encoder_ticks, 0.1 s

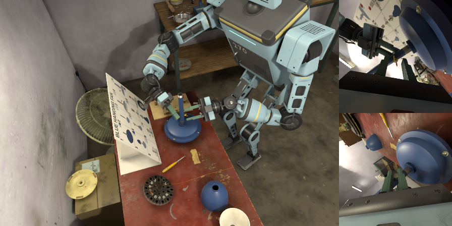R joints 99 18 -79 64 -54 58 32, 584 42 881, -14 84 -52, -19 -54 -82, 14. L joints 32 15 -38 117 -38 -33 90, 534 59 880, 95 -30 0, 23 72 -65, 35. Torso joints 392. Camera 958 695 1733, -31 -60 -74, -83 54 -9
3169,2255,1149,2776,1439,2711,2417,14,2415,2220,1619,3383,1615,1675,3070,35,392

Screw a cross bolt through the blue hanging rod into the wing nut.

3168,2255,1149,2775,1439,2711,2416,0,2360,2140,1694,3381,1696,1729,3240,35,393
